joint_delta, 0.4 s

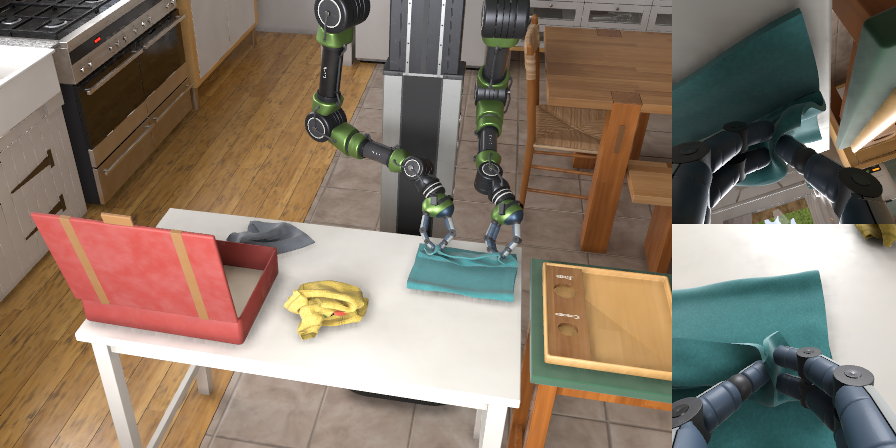R joints -63 -16 104 -28 -32 154, 370 93 48, 74 0 -67, -3 -100 -3, 1, tips 0 -19 144, 12 0 145, -12 0 144. L joints 3 -41 114 -85 -31 -42, 370 285 47, 74 -1 -67, 33 88 35, 1, tips 0 2 144, 12 -16 146, -12 -17 145. Torso joints 652. Base. Camera 2027 173 1232, -81 -18 -56, -20 98 -1

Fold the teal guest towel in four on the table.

R524505537574463423499t500528486i500479488m500481489 L498504542587487394499t500475482i500524490m500518493 B500500500
